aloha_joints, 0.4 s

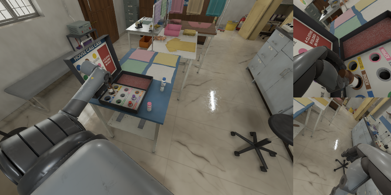R joints 69 137 -50 140 -70 55 -149, 377 -261 369, -1 -1 -100, 100 -1 -1, 96, tips 17 -13 122, 29 106 123, 6 107 125, -18 107 121. L joints -15 43 25 109 33 -72 24, 433 601 121, 0 0 -100, -84 -54 0, 19, tips 16 -30 123, 25 -66 125, 6 -65 124, -14 -43 56. Torso joints 685. Base. Head 35 49. Camera 114 46 637, 54 38 -75, 58 -82 0
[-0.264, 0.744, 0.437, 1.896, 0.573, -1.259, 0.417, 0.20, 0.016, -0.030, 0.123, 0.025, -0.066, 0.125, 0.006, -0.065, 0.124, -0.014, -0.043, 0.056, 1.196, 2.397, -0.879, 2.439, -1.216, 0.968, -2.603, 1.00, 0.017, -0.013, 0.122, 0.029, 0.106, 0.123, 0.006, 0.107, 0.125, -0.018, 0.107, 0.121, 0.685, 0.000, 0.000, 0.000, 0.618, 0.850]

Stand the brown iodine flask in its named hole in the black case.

[-0.267, 0.729, 0.419, 1.888, 0.554, -1.238, 0.421, 0.05, 0.018, -0.045, 0.119, 0.024, -0.058, 0.123, 0.006, -0.059, 0.122, -0.013, -0.042, 0.057, 1.196, 2.398, -0.878, 2.440, -1.215, 0.968, -2.603, 1.00, 0.017, -0.013, 0.122, 0.029, 0.106, 0.124, 0.006, 0.107, 0.125, -0.018, 0.107, 0.121, 0.685, 0.000, 0.000, 0.000, 0.618, 0.850]
